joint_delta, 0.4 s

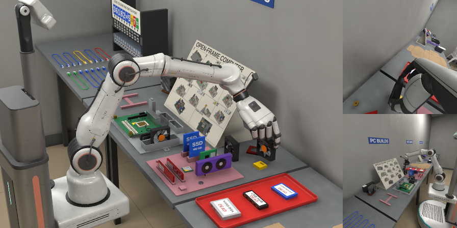R joints 16 20 85 -56 63 78, 697 -291 914, 27 1 -96, 3 -100 0, 48, tips 21 20 176, 21 115 178, 10 64 89, -14 60 80, -31 59 73. Torso joints 326. Base. Camera -632 -1629 1888, 50 76 -42, 83 -55 0

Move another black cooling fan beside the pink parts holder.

R512409640465511588485t502527496i502473496m500500499r500500500l501500501
